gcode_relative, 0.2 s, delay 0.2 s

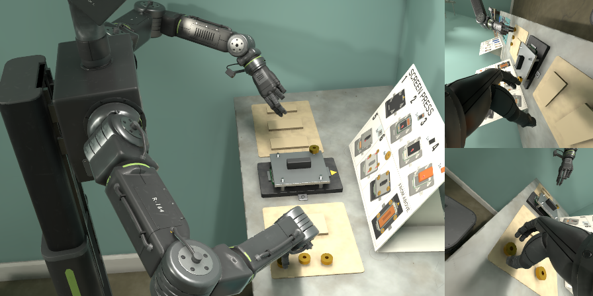R 387 -246 35, 0 0 -100, 15 99 0, 42, tips 12 12 105, 20 67 106, 6 66 105, -9 34 56, -18 33 50. L 513 237 126, 57 -5 -82, 9 100 0, 72, tips 13 3 105, 20 -81 106, 5 -82 105, -8 -34 56, -18 -33 50. Base. Camera 144 -1103 992, 12 80 -59, 98 -19 -7

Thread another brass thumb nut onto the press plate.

T1 G91 G1 X0.0 Y-0.4 Z-0.5 A0.0 B0.0 C0.0 S41.7
T2 G91 G1 X0.0 Y0.0 Z0.0 A0.0 B0.0 C0.0 S71.9
